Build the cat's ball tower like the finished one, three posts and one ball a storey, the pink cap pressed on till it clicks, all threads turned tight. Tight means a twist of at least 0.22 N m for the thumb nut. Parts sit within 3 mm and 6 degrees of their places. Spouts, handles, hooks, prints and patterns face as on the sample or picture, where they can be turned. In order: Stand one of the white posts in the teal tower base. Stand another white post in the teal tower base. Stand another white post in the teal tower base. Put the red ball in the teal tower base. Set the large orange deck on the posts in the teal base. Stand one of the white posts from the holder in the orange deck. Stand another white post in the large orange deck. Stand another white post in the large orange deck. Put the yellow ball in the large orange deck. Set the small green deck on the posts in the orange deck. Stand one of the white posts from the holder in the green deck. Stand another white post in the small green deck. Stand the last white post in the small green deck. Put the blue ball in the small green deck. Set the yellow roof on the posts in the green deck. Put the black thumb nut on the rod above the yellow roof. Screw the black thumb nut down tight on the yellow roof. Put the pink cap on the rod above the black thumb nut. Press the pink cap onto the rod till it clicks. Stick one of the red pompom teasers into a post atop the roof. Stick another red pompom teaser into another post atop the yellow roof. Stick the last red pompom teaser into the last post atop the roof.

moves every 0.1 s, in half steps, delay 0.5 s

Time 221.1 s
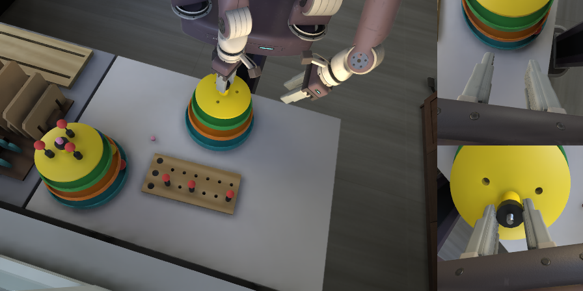C565 R513667376500600500435500424033e496555416 L556661368449585515528500596040e582556399

hold
hold
hold
R498498504
hold
hold
R496498505498500501510
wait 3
R500500500500480500500
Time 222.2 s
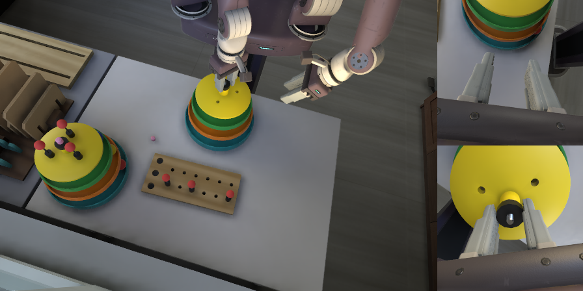C565 R513667376500600500420500440033e496555416 L556661368449585515528500596040e581556399

R500500500502436499500
R500500500502402499500
R498498501500388500500
R499498503499386498500
